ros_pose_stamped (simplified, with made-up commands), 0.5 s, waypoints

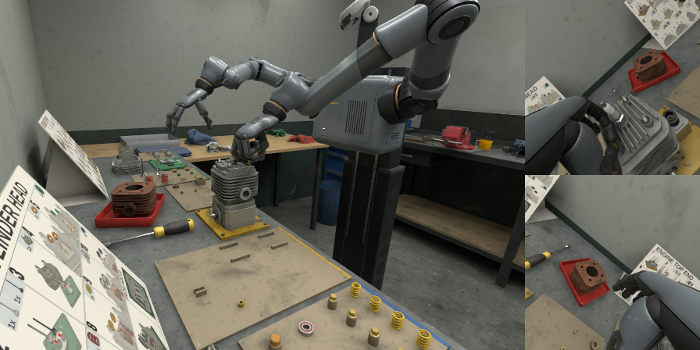R 527 -330 232, -2 0 -100, 99 -10 -3, 96, tips 17 -21 118, 30 113 120, 6 114 121, -19 114 117. L 520 -11 179, 0 0 -100, -97 24 0, 0, tips 17 -35 107, 25 -55 110, 6 -45 63, -14 -42 56. Base. Camera 977 584 379, -62 -73 -29, -77 64 4
right_pose: {position: {x: 0.5267, y: -0.3301, z: 0.2316}, orientation: {x: -0.742, y: -0.670, z: 0.008, w: 0.010}}
right_gripper: {position: 0.0960}
right_thumb: {thumb_x: 0.0171, thumb_y: -0.0206, thumb_z: 0.1178}
right_index: {index_x: 0.0298, index_y: 0.1130, index_z: 0.1197}
right_middle: {middle_x: 0.0056, middle_y: 0.1145, middle_z: 0.1206}
right_ring: {ring_x: -0.0187, ring_y: 0.1142, ring_z: 0.1168}
left_pose: {position: {x: 0.5202, y: -0.0107, z: 0.1795}, orientation: {x: -0.616, y: 0.788, z: 0.001, w: 0.002}}
left_gripper: {position: 0.0000}
left_thumb: {thumb_x: 0.0168, thumb_y: -0.0351, thumb_z: 0.1071}
left_index: {index_x: 0.0247, index_y: -0.0554, index_z: 0.1095}
left_middle: {middle_x: 0.0056, middle_y: -0.0452, middle_z: 0.0635}
left_ring: {ring_x: -0.0135, ring_y: -0.0422, ring_z: 0.0564}
base: {forward: 0.0000, left: 0.0000, turn_left: 0.000}

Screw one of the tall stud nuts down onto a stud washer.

right_pose: {position: {x: 0.5262, y: -0.3297, z: 0.2323}, orientation: {x: -0.742, y: -0.670, z: 0.008, w: 0.009}}
right_thumb: {thumb_x: 0.0170, thumb_y: -0.0204, thumb_z: 0.1179}
right_index: {index_x: 0.0300, index_y: 0.1129, index_z: 0.1197}
right_middle: {middle_x: 0.0056, middle_y: 0.1147, middle_z: 0.1208}
right_ring: {ring_x: -0.0184, ring_y: 0.1144, ring_z: 0.1167}
left_pose: {position: {x: 0.5194, y: -0.0087, z: 0.1782}, orientation: {x: -0.674, y: 0.739, z: 0.000, w: 0.000}}
left_gripper: {position: 0.0003}
left_thumb: {thumb_x: 0.0168, thumb_y: -0.0336, thumb_z: 0.1071}
left_index: {index_x: 0.0247, index_y: -0.0564, index_z: 0.1095}
left_ring: {ring_x: -0.0134, ring_y: -0.0421, ring_z: 0.0565}
base: {forward: 0.0001, left: 0.0000, turn_left: 0.000}
